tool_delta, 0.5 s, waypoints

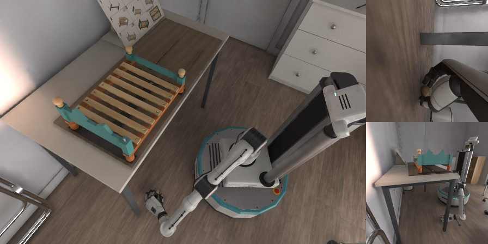R -67 1594 378, 17 59 79, -95 -13 29, 37, tips 21 37 177, 33 95 178, 9 96 178, -14 57 94, -30 55 85. Base. Camera 1617, 7 84 54, 100 -8 0

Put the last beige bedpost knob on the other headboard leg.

R501500501503497501501t500500500i500500500m500500500r500501500l500500500 B500500500
